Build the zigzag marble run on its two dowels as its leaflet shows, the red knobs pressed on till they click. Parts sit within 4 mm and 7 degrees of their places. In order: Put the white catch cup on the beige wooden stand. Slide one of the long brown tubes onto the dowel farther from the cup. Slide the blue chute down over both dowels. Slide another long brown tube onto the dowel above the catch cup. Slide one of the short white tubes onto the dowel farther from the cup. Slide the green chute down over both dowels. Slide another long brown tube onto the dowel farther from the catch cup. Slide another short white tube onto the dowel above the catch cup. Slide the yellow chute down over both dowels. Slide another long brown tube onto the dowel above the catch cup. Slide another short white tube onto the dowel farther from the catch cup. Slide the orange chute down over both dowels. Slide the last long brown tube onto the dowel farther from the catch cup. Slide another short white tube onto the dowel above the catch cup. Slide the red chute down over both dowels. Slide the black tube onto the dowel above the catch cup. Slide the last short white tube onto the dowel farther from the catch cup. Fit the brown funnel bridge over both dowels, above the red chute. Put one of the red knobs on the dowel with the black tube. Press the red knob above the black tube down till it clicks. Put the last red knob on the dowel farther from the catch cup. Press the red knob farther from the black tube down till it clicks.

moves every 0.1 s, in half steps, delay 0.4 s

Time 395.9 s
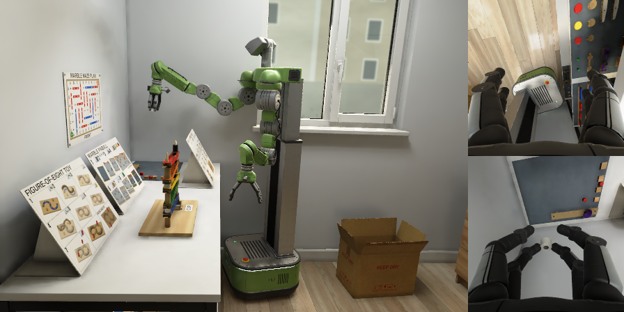C513 R375549801487599501492500400035t518474647i518525646m482516649r482483649e453521809 L519646663500600500402500517126t518574647i518426647m482426647r482574647e551606729

hold
hold
hold
hold
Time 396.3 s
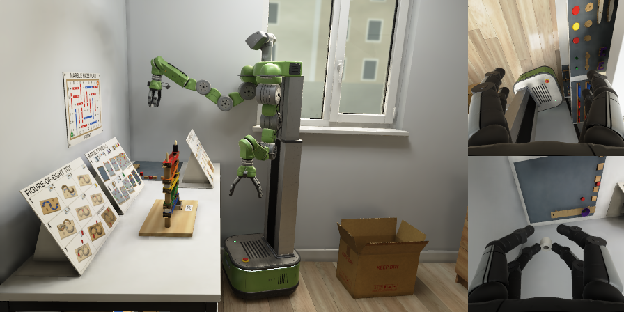C513 R375544801487599501492500400035t518474647i518525646m482516649r482483649e453514809 L519640663500600500402500518126t518574647i518426647m482426647r482574647e552598729

B500502505
B499505516
B498510530
B496514543
